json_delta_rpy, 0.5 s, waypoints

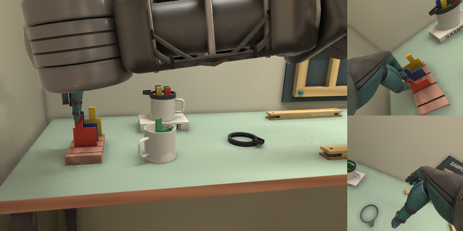R 517 83 355, 3 11 -99, 99 -17 2, 96, tips 15 -12 123, 21 106 124, 4 106 125, -13 107 122. L 498 653 118, 2 1 -100, -100 -5 -2, 0, tips 15 -35 125, 17 -51 125, 6 -44 69, -10 -40 61. Base. Camera -277 531 338, 94 -17 -28, -18 -98 1

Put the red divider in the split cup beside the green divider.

{"right": {"position": {"x": 0.0, "y": -0.1, "z": -0.1}}, "left": {"position": {"x": -1.1, "y": -7.6, "z": 60.5}, "rotation": {"roll": 0.0, "pitch": -0.1, "yaw": 1.5}, "thumb": {"thumb_x": 0.7, "thumb_y": -10.9, "thumb_z": -3.5}, "index": {"index_x": 0.6, "index_y": 4.2, "index_z": -1.8}, "middle": {"middle_x": 0.0, "middle_y": 0.0, "middle_z": -5.4}, "ring": {"ring_x": 0.0, "ring_y": -1.0, "ring_z": -3.4}}}
